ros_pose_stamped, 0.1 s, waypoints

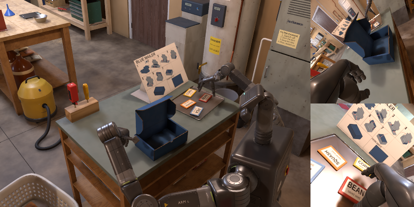R 541 -551 921, 2 0 -100, 100 4 2, 92, tips 15 -8 124, 21 97 127, 4 102 125, -12 102 121, -28 101 104. L 566 244 1008, 9 -8 -99, -35 93 -11, 24, tips 15 -27 125, 21 -66 126, 4 -66 126, -13 -67 122, -28 -69 109. Base. Camera -87 936 1874, 48 -68 -55, -81 -58 2
right_pose: {position: {x: 0.5414, y: -0.5514, z: 0.9212}, orientation: {x: 0.691, y: 0.722, z: 0.009, w: 0.006}}
right_gripper: {position: 0.0920}
right_thumb: {thumb_x: 0.0150, thumb_y: -0.0079, thumb_z: 0.1243}
right_index: {index_x: 0.0208, index_y: 0.0967, index_z: 0.1269}
right_middle: {middle_x: 0.0040, middle_y: 0.1016, middle_z: 0.1251}
right_ring: {ring_x: -0.0124, ring_y: 0.1021, ring_z: 0.1212}
right_little: {little_x: -0.0277, little_y: 0.1010, little_z: 0.1041}
left_pose: {position: {x: 0.5660, y: 0.2440, z: 1.0076}, orientation: {x: -0.179, y: 0.982, z: -0.048, w: 0.038}}
left_gripper: {position: 0.0240}
left_thumb: {thumb_x: 0.0153, thumb_y: -0.0269, thumb_z: 0.1249}
left_index: {index_x: 0.0206, index_y: -0.0659, index_z: 0.1256}
left_middle: {middle_x: 0.0041, middle_y: -0.0660, middle_z: 0.1256}
left_ring: {ring_x: -0.0126, ring_y: -0.0668, ring_z: 0.1219}
left_little: {little_x: -0.0280, little_y: -0.0695, little_z: 0.1092}
base: {forward: 0.0000, left: 0.0000, turn_left: 0.000}

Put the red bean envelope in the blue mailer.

right_pose: {position: {x: 0.5414, y: -0.5514, z: 0.9192}, orientation: {x: 0.689, y: 0.724, z: 0.012, w: 0.008}}
right_gripper: {position: 0.0895}
right_thumb: {thumb_x: 0.0150, thumb_y: -0.0049, thumb_z: 0.1243}
right_index: {index_x: 0.0209, index_y: 0.1010, index_z: 0.1254}
right_middle: {middle_x: 0.0041, middle_y: 0.0986, middle_z: 0.1251}
right_ring: {ring_x: -0.0124, ring_y: 0.0981, ring_z: 0.1212}
right_little: {little_x: -0.0277, little_y: 0.0990, little_z: 0.1051}
left_pose: {position: {x: 0.5661, y: 0.2436, z: 1.0066}, orientation: {x: -0.185, y: 0.981, z: -0.047, w: 0.038}}
left_gripper: {position: 0.0242}
left_thumb: {thumb_x: 0.0152, thumb_y: -0.0270, thumb_z: 0.1250}
left_index: {index_x: 0.0214, index_y: -0.0649, index_z: 0.1247}
left_middle: {middle_x: 0.0040, middle_y: -0.0662, middle_z: 0.1248}
left_little: {little_x: -0.0279, little_y: -0.0693, little_z: 0.1092}
base: {forward: 0.0004, left: -0.0003, turn_left: 0.000}
